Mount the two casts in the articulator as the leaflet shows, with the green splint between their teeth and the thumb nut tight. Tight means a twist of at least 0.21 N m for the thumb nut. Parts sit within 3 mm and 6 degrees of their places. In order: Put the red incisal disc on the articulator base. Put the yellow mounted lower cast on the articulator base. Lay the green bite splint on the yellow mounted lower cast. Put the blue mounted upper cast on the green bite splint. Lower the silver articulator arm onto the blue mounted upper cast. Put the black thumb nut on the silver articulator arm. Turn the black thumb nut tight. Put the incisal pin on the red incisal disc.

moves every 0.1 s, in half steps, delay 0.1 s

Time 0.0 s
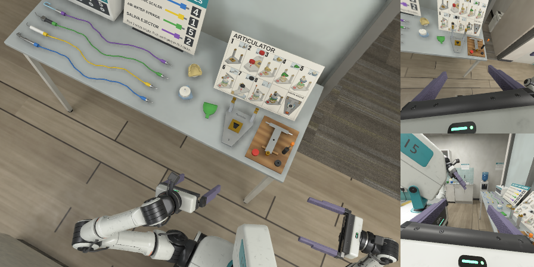C569 R598775283407507537537514592128e667842236 L513778312549573547586464465128e424778268

hold
R500496500 L500496500
R500488500e500488500 L500488500e500488500
R500478500e500476500 L500476500e500476500
R500466500e500466500 L500466500e500466500
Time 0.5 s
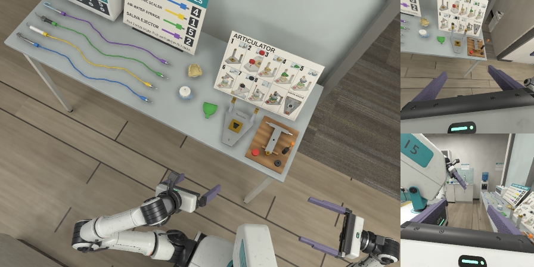C569 R598773283407507537537514592128e667841236 L513776312549573547586464465128e424776268

R500456500e501456502 L500458500e501458498
R500450500e501452502 L500450500e502454499
R500454500e501454502 L500452500e502456499
R500462500e500462500 L500462500e500462500
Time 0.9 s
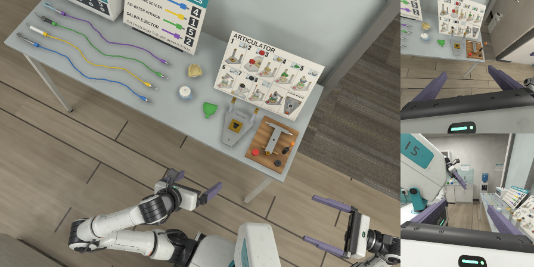C569 R598763283407507536537514592128e667831237 L513766312549573547586464465128e424767268

R500462500e501464498 L500464500e500462500
R500460500e500460500 L500460500e500460500
R500458500e500460500 L500458500e500458500
R500458500e500460500 L500458500e500458500
